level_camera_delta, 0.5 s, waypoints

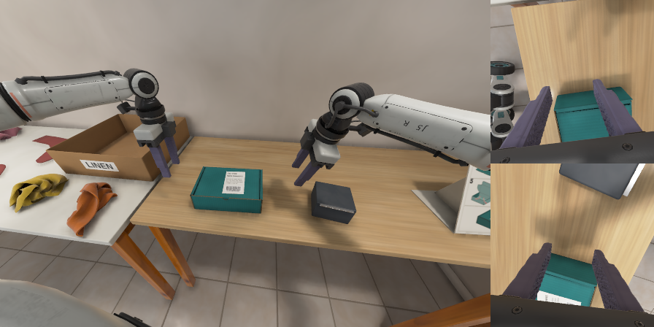R 169 348 397, -15 95 25, -8 25 -97, 60. L -251 348 431, 0 100 0, 8 0 100, 60. Base. Camera 508, 0 61 79, 100 0 0

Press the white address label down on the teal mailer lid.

R500500500 L489498501500500500500
